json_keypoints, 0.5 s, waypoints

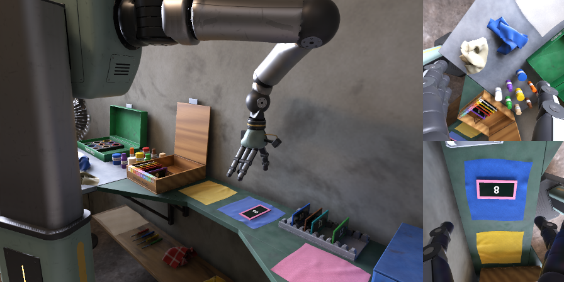R 316 -440 141, 0 0 -100, -90 43 0, 123, tips 0 -71 145, 23 102 129, 0 69 146, -23 98 133. L 367 371 303, -1 0 -100, 97 25 -1, 126, tips 0 76 145, 23 -74 147, 0 -74 147, -23 -74 147. Base. Camera -544 -585 454, 92 32 -24, 33 -94 2
{"right": {"points": [315.6, -440.7, 261.4, 380.7, -471.3, 141.6, 251.7, -409.6, 141.1], "thumb": [0.0, -71.3, 145.1], "index": [23.0, 102.4, 129.4], "middle": [0.0, 69.4, 146.4], "ring": [-23.0, 98.3, 132.9]}, "left": {"points": [368.1, 371.3, 423.3, 437.9, 389.8, 302.8, 296.6, 352.8, 303.8], "thumb": [0.0, 75.7, 144.9], "index": [23.0, -74.1, 146.5], "middle": [0.0, -74.1, 146.5], "ring": [-23.0, -74.1, 146.5]}, "base": [0.0, 0.0, 0.000]}

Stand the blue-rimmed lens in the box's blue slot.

{"right": {"points": [275.2, -587.8, 241.7, 340.0, -619.3, 122.0, 210.9, -557.6, 121.4], "thumb": [0.0, -72.1, 145.4], "index": [23.0, 102.4, 129.6], "middle": [0.0, 69.9, 146.3], "ring": [-23.0, 102.4, 129.0]}, "left": {"points": [368.4, 371.2, 423.2, 438.2, 389.9, 302.7, 296.8, 352.8, 303.7]}, "base": [0.1, -0.2, 0.000]}
